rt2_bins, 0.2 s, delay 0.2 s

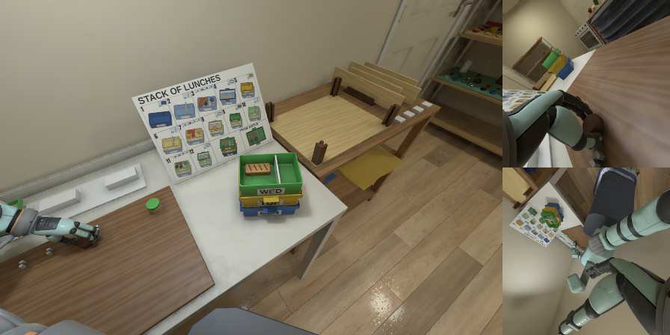R 138 -451 630, 38 83 41, -28 53 -80, 81, tips 13 -10 103, 18 89 104, 3 90 105. L 220 542 32, 5 -10 -99, -48 87 -11, 31, tips 13 -17 104, 20 -61 105, 6 -61 105. Base. Head 16 42. Camera 133 23 570, 63 21 -75, 28 -96 -3

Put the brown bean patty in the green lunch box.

0 128 128 128 128 128 128 0 128 128 128 128 128 128 128 128 128 142 104 144 128 128 118 204 128 128 128 128 128 128 128 128 128 128 128 128 128 128
